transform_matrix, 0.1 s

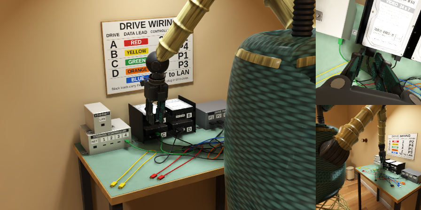R 730 -22 120, 17 -1 -99, -10 -100 0, 29. Base. Camera -493 692 619, 82 -49 -30, -52 -85 -3
matrix: 0.980 -0.098 0.171 0.730 -0.097 -0.995 -0.013 -0.022 0.171 -0.004 -0.985 0.120; gripper: 0.029
base: 0.000 0.000 0.000

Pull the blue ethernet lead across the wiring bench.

matrix: 0.980 -0.106 0.170 0.720 -0.105 -0.994 -0.014 -0.023 0.171 -0.004 -0.985 0.128
